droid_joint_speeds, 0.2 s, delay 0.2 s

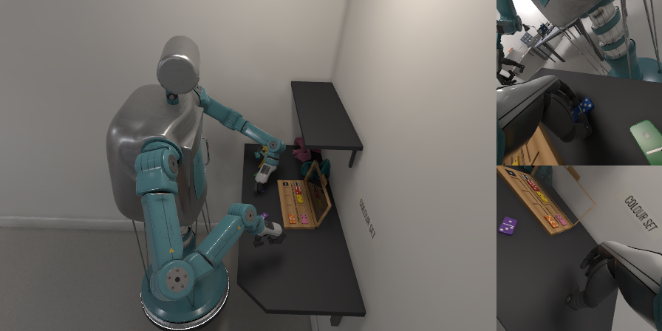R joints 25 57 -44 132 26 -69 47, 402 -216 73, 0 0 -100, 97 25 0, 23, tips 16 21 106, 16 73 108, 6 44 74. L joints 42 37 -55 92 85 -78 -80, 380 147 -2, 0 0 -100, 46 89 0, 10, tips 18 -28 106, 18 -64 108, 7 -43 68. Torso joints 309. Base. Camera 322 -902 961, 0 79 -61, 100 2 3

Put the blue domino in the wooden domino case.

[0.00, 0.00, 0.00, 0.00, 0.00, 0.00, 0.00, 0.76, 0.000, 0.000, 0.000, 0.000, 0.000, 0.000, 0.000, 0.000, 0.000, 0.03, 0.04, 0.02, 0.10, 0.03, -0.05, 0.08, 1.00, 0.000, 0.000, 0.000, 0.000, 0.000, 0.000, 0.000, -0.005, -0.007, 0.000, 0.000, 0.000, 0.00]
